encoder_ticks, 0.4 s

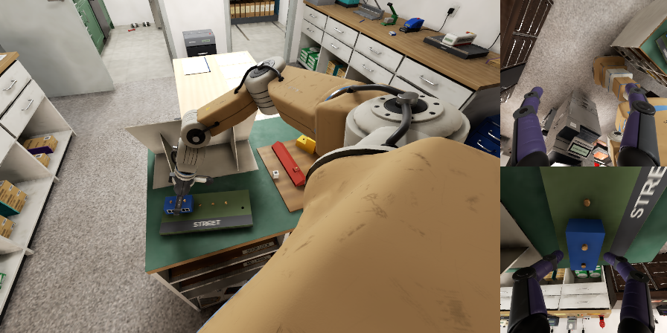R joints 76 38 -108 84 -40 -9 2, 471 -244 62, 28 24 -93, -65 76 1, 64, tips 0 -40 146, 0 40 147. L joints 150 0 146 46 -44 114 -162, 383 425 630, 0 0 -100, 0 -100 0, 126, tips 0 75 146, 0 -74 147. Torso joints 660. Base. Head -56 49. Camera 61 -65 667, 37 -55 -75, -83 -56 0
2909,2484,819,3001,1593,1941,2065,64,0,-40,146,0,40,147,3752,2048,3709,2571,1547,3348,210,126,0,75,146,0,-74,147,660,0,0,2048,1413,2601

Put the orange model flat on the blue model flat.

3007,2524,850,3102,1485,1953,2135,74,0,-45,146,0,45,147,3751,2048,3709,2569,1548,3349,211,126,0,75,146,0,-74,147,659,0,0,2048,1413,2601
